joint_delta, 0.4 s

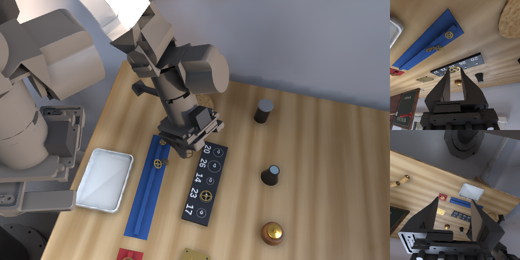R joints 38 25 84 70 90 34, 324 -65 223, 3 1 -100, -6 100 1, 75. L joints 21 54 79 17 79 -19, 554 88 51, 38 -36 -85, 68 73 0, 25. Camera 510 -250 633, 9 55 -83, 100 -3 9

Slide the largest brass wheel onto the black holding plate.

L509611291593585637498
